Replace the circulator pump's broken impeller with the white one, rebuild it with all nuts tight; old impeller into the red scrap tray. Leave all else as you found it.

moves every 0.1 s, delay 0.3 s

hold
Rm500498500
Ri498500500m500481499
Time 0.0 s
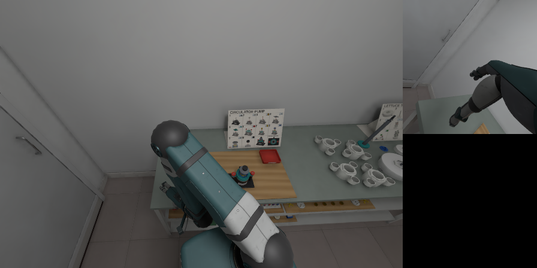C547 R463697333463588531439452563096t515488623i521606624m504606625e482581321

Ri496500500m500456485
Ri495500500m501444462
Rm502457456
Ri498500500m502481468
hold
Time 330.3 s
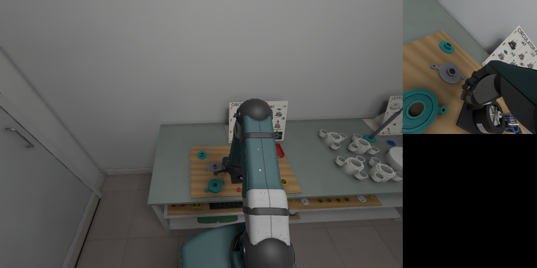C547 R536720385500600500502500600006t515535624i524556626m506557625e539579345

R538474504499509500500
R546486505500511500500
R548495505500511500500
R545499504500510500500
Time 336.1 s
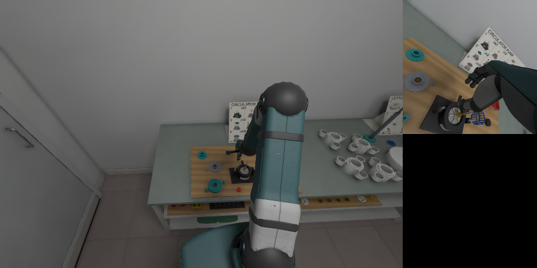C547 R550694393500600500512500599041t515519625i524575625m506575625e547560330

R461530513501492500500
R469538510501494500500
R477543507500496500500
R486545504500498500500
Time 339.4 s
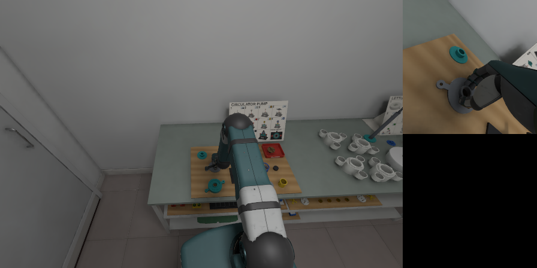C547 R523738403500600500491500600027t515526624i523567625m506568625e531600352

R500492500
R500483500
R500473500
R501464500
R502456500
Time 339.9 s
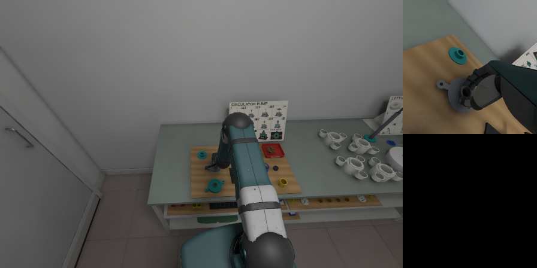C547 R523736403500600500491500600026t515526624i524566626m506567625e531599351

R504452499500501500500
R508451497500502500500
R514452495499503500500
R523457492499505500500
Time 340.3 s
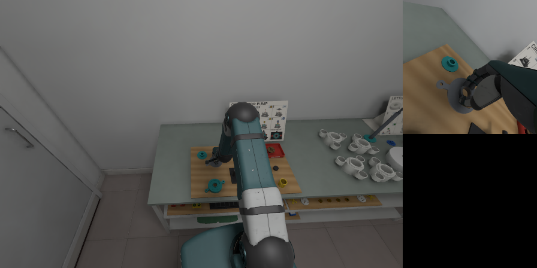C547 R523720403500600500492500600026t515526624i524566626m506567625e531586347

R532464489500507500500
R541475486500509500500
R546485485499510500500
R549494484499511500500
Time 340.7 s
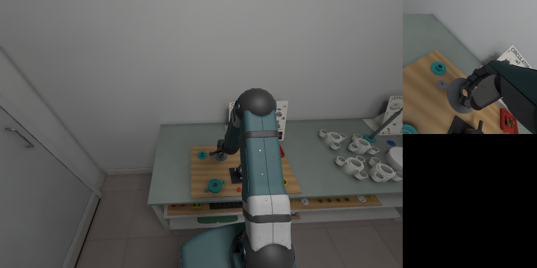C547 R531700400500600500497500600026t515526624i524566626m506567625e535568338

R550498484500511500500
R547500484500511499500
R543501485500510499500
R533507489500507500500
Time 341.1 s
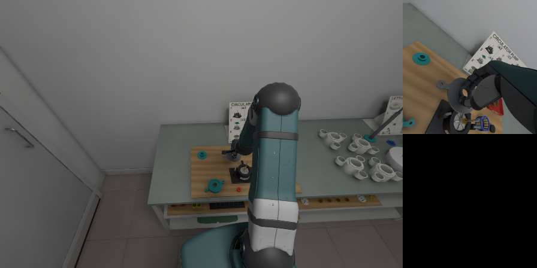C547 R549695393500600500513500599026t515526624i524566626m506567625e544561332

R523515493499505500500
R513525496
R505532498
R501529499
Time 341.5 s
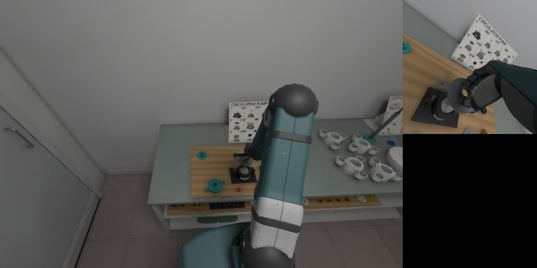C547 R564697388500600500525500597026t515526624i524566626m506567625e553561330

R501520500
R501510500501500500500
hold
hold
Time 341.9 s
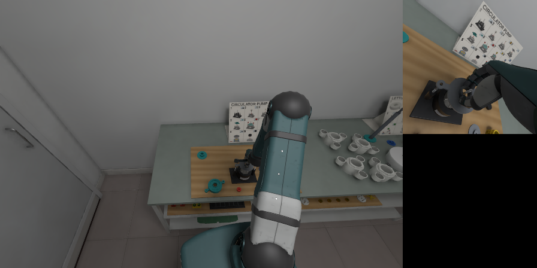C547 R567708387500600499526501596026t515526624i524566626m506567625e556570336

hold
R500501500500499499500
R499502500
R499502500500499499500
R499501500499498499500
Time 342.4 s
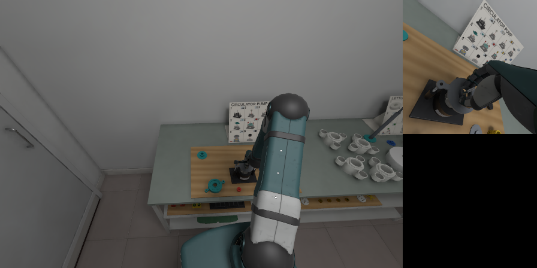C547 R567710388500600500526500596026t515526624i524566626m506567625e557572338

R499502500
R499504500500500500500
R500505500
R500505500
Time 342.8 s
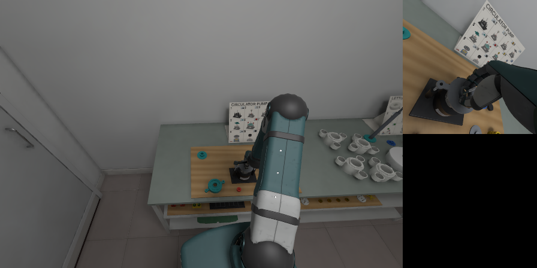C547 R567711387502600499524500597026t515526624i524566626m506567625e557573338

R500506500
R500506500
R500506500
R500505500
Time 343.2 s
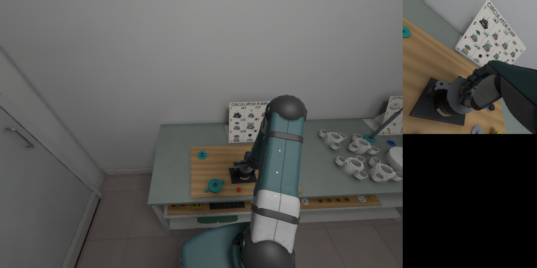C547 R566713387501600499524500597026t515526624i524566626m506567625e557574339

R500503499
hold
hold
R500500500
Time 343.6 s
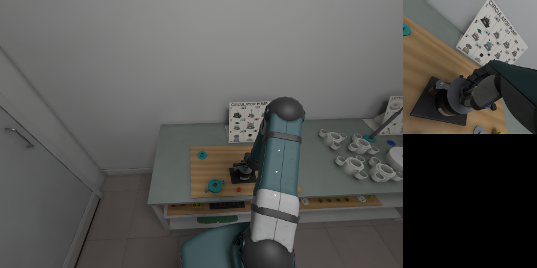C547 R566716387501600499524500597026t515526624i524566626m506567625e557577341

R500501500
R500504500
R500507500500501500500
R500508500500501501500
R500508500
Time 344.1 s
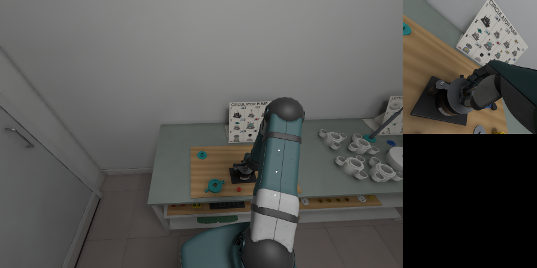C547 R566716387501600499524500597026t515526624i524566626m506567625e557577341

R500508500501501501500
R500506500
R501504500
R501503500500500500500
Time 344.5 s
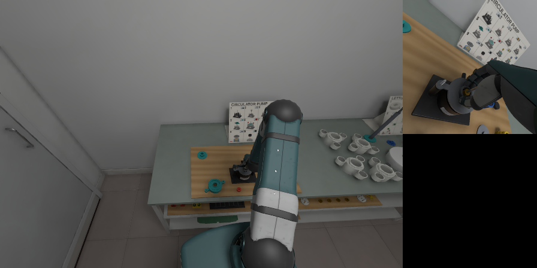C547 R566720387501600499525500597026t515526624i524566626m506567625e558580342

hold
hold
R500501500t500503499i500498499m500498499
Rt501500500i500499500m500499500
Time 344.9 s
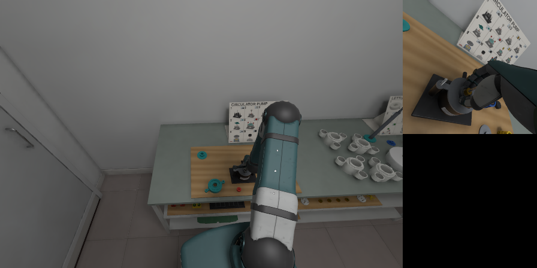C547 R567721388500600500526500597025t515526624i524566626m506567625e558582343

Rt500498500i500502500m500502500
Rt500496500i500505500m500505500
Rt500489500i500513500m500511500
Rt500475499i500527499m500521500
Rt501460497i500540497m500530500
Rt501458493i498539494m500527500
Rt500482497i499517497m500522499
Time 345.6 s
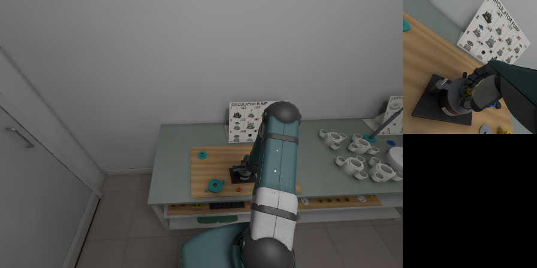C547 R566721388500600500526500597040t515520624i524574626m506575625e558582343

Rt499500500i500499500m500508499
Rt499505502i501493503m500501500
Rm500498500
R500494500i500499500
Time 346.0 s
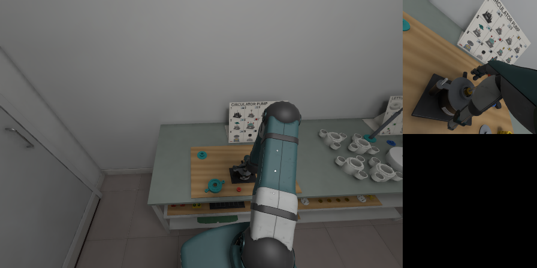C547 R566721387500600500526500597096t516483621i523612622m506607625e558582343

R500484500
R500472500t500501500
R500462500
R500457500
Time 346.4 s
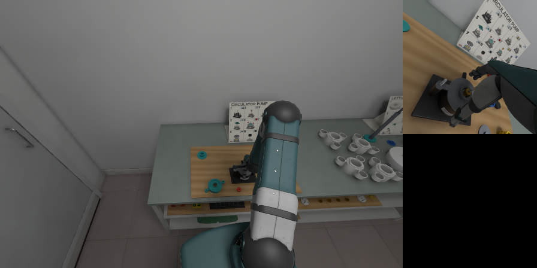C547 R566720387500600500526500597096t515488623i524605625m506605625e558581343

R500456500
R496463498499499500500
R490474495499498500500
R480485492500496500500
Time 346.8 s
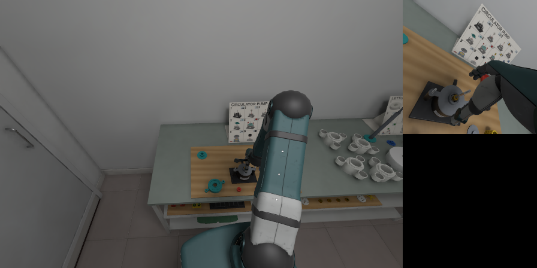C547 R567704387500600501526499597096t515489623i524605624m506605625e556569336

R468494488500493500500
R459499483500491500500
R454501481500490500500
R452504480500489500500
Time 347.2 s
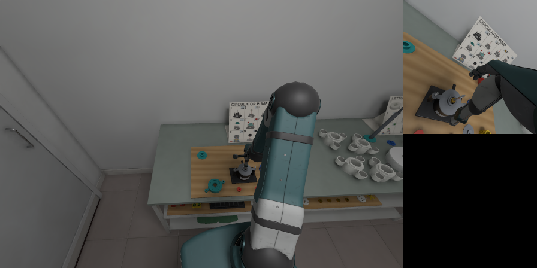C547 R561694385500600500522500598096t515489623i524605624m506605625e552558328

R451508480499488501500
R453516481499488501500
R457525483500489501500
R463534486500490501500
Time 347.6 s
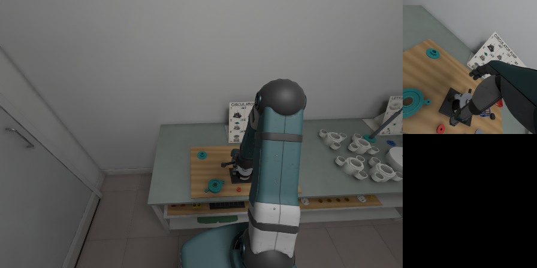C547 R542695377501600500506500600096t515489623i524605624m506605625e543556327

R471542488500492501500
R480546492500495501500
R488546495500497501500
R493539498
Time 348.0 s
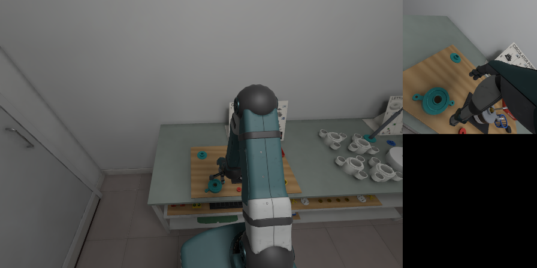C547 R526706370501600500491500600096t515489623i524605624m506605625e533564334

R497528499500499500500
R499516500
R500507500
hold
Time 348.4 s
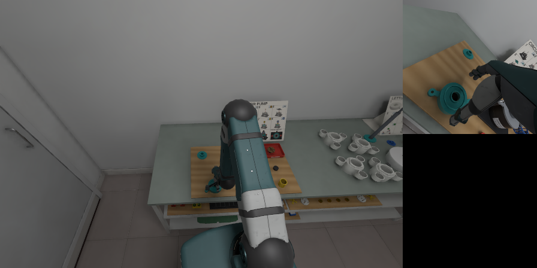C547 R521724368500600500487500599096t515489623i524605624m506605625e528582345

hold
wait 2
R500507500
R500515500
R500520500
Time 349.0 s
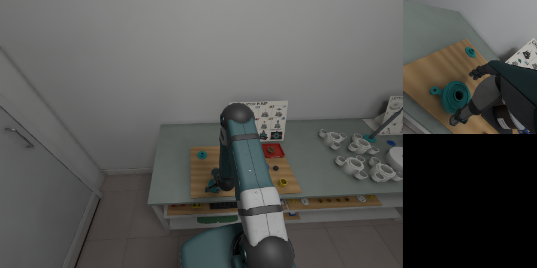C547 R521727368500600500487500599096t515489623i524605624m506605625e528586347

R500521500
R500518500
R500512500
R500506500
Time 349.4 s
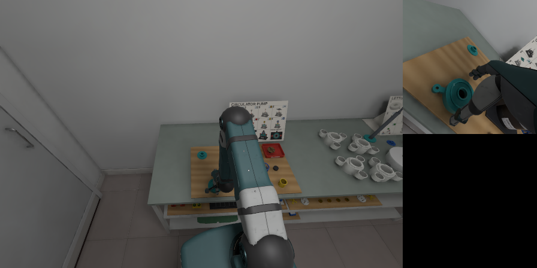C547 R521732368500600500487500599096t515489623i524605624m506605625e527592349

hold
hold
hold
Rt500510501i500493501m500495500
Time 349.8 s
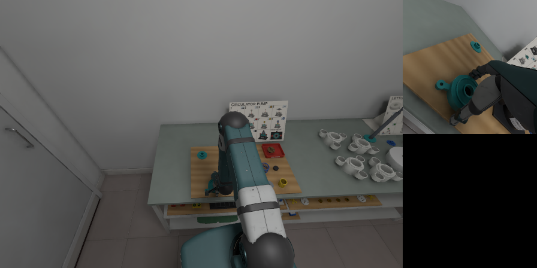C547 R521738368500600500487500599096t515489623i524605624m506605625e527598351

Ri500491501
Rt500509501m500495500
Rt500507500i500495500m500495500
Rt500507500i500495500m500495500
Rt500503500i500495500m500495500
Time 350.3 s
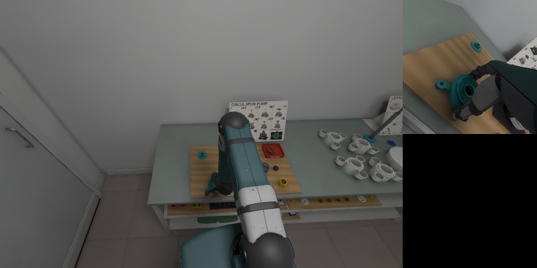C547 R521738368500600500487500599087t515497624i523597625m506601625e527598351

Rt500501500i501500500m500495500
Rm500495500
Rm500499500
Rt500510501i499494501m500497500
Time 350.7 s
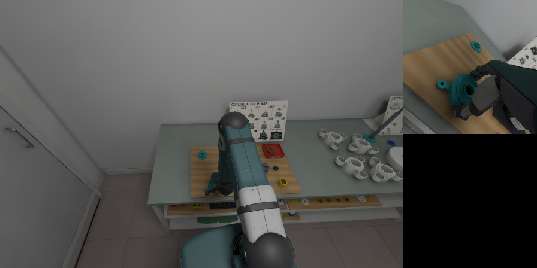C547 R521738368500600500487500599080t515500624i524594625m506596625e527598351

Rt500519501i499490501m500493500
Rt501524500i499487501m500489500
hold
hold
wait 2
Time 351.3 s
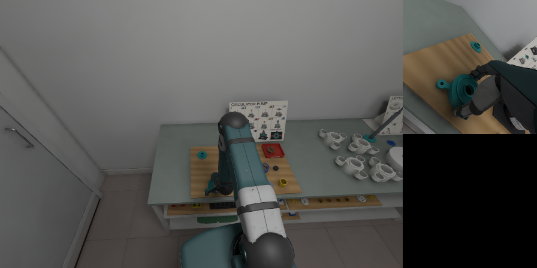C547 R521738368500600500487500599077t515502624i524594625m506594625e527598351

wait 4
R500499500
R500492500
R500482500
R500471500
R500462500
R502455501500501500500
R504451502
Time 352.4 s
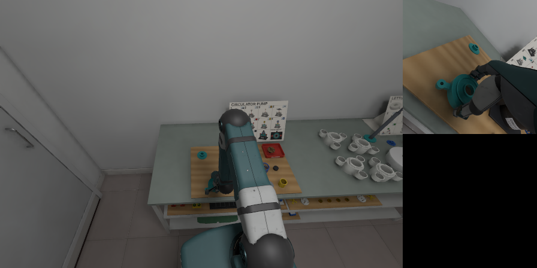C547 R521733368500600500487500599077t515502624i524594625m506594625e527594350

R510450504500503500500
R516452507500505500500
R526458511500507500500
R534465514500509500500
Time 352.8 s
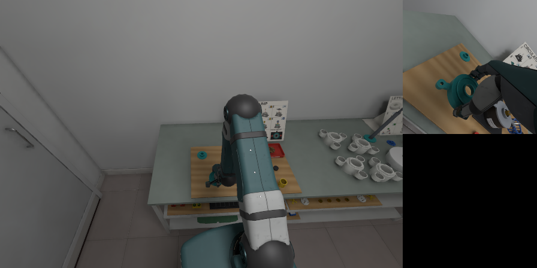C547 R522714369500600500488500599077t515502624i524594625m506594625e529575342

R542476518499511500500
R547486520499512500500
R550494521500512500500
R550498520501512500500
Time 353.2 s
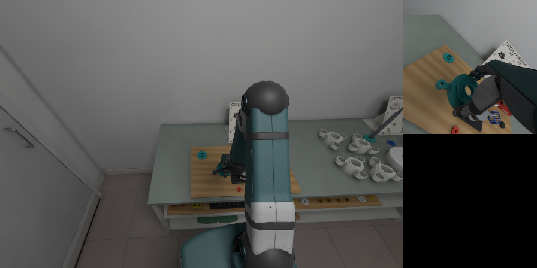C547 R534697374500600500500500600077t515502624i524594625m506594625e536559330

R548500519500511499500
R545501517500509499500
R535507513500507499500
R524514508500505500500
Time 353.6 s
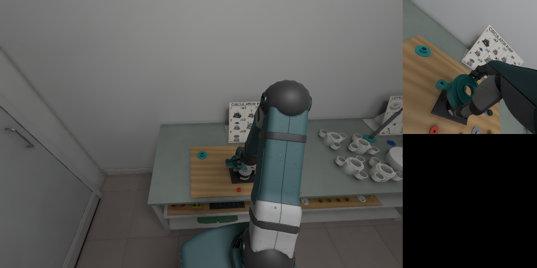C547 R554695382500600500518500598077t515502624i524594625m506594625e547557328

R513524504
R505531501
R501529500
R500521499
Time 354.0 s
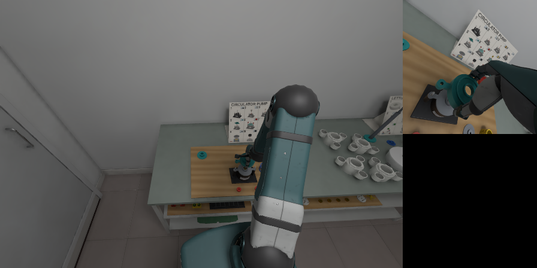C547 R566699387500600499527501596077t515502624i524594625m506594625e554562331

R500511499
hold
hold
hold
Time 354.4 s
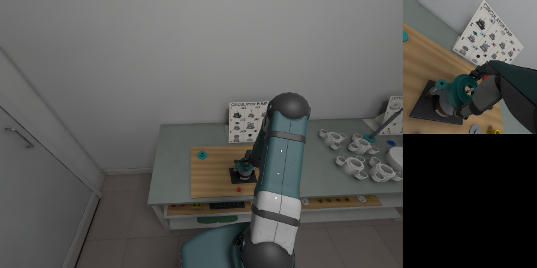C547 R567710387500600499527501596077t515502624i524594625m506594625e557571337

R501500500501501500500
R501501500501502501500
R501501499500502501500
R501501499500502501500
R500502499500502501500
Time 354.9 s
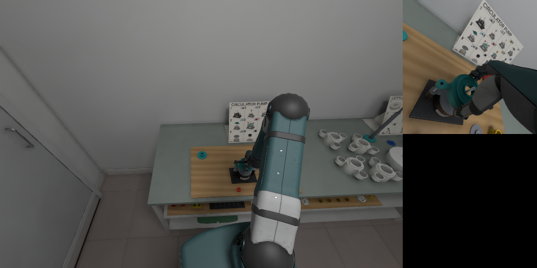C547 R567710387500600500527500596077t515502624i524594625m506594625e557572338

R500504500
R500505500
R500505500
R500506500
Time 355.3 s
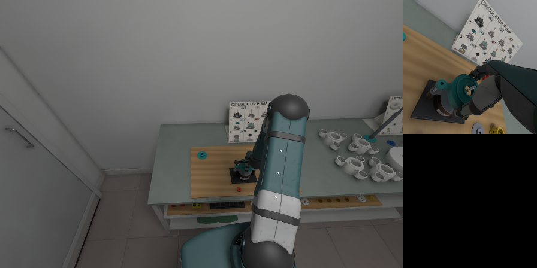C547 R567711387498600500530500595077t515502624i524594625m506594625e557573338

R500506500
R500506500
R500506500
hold
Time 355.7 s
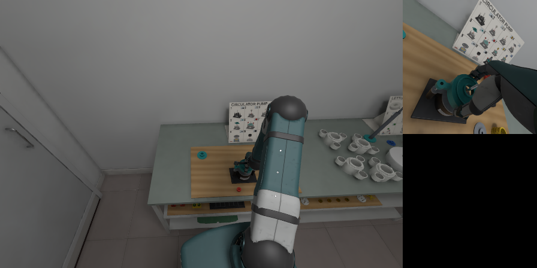C547 R567714387498600500530500595077t515502624i524594625m506594625e558575339

hold
hold
R500503500500499499500
R500506500500498499500
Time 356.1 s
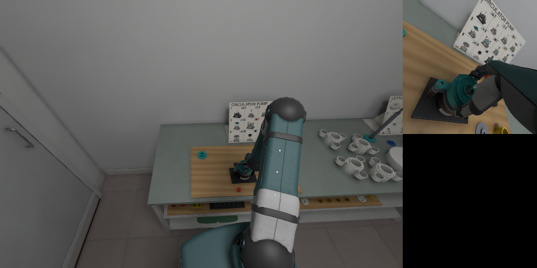C547 R567716387498600500530500595077t515502624i524593625m506594625e558577340

R499507500500498499500t499522499
R499506501500498499500
R500505500
R500504500500499499500
R500503501
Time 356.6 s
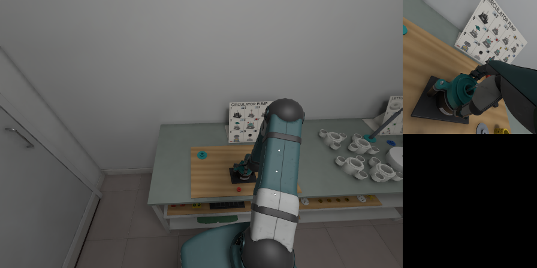C547 R567718387499600500528500596077t516502624i524594625m506594625e558579341

R499502501
R499501500
hold
hold
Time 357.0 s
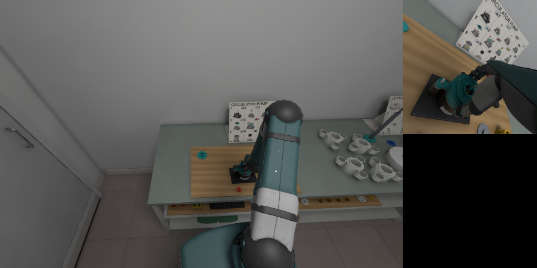C547 R567720387500600500527500596077t516502624i524593625m506593625e559580342

Rt498511501i500494501m500495500
Rt500499500i500499500m500499500
Rt500498500i500502500m500502500
Rt500496500i500504500m500504500
Rt499490499i500511499m500511500
Rt499488499i500510499m500512500
Rt499492499i500506499m500507500
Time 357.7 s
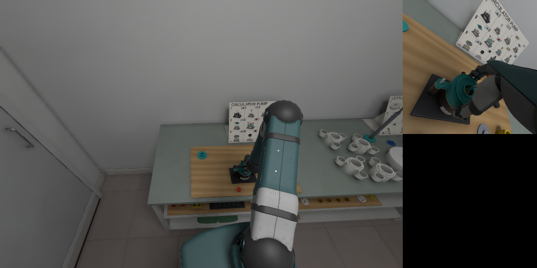C547 R567720387500600500527500596081t517499624i524595625m506595626e559581342

hold
hold
Rt500501500
R500496500i499499500
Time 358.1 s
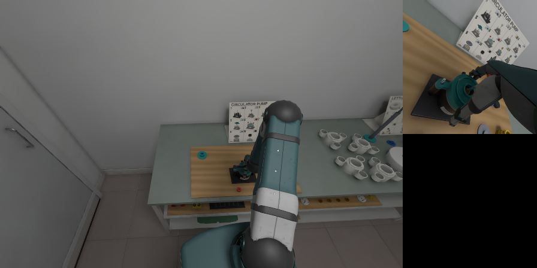C547 R567720387500600500527500596096t515488623i524606624m506606626e558581343

R500488500
R500478500
R500469500
R500464500
R500463500
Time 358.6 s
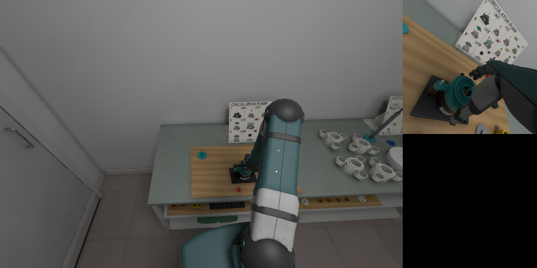C547 R567717387500600500527500596096t516489623i524604625m506605626e558579341

R500467500
R500476500
R500486501
hold
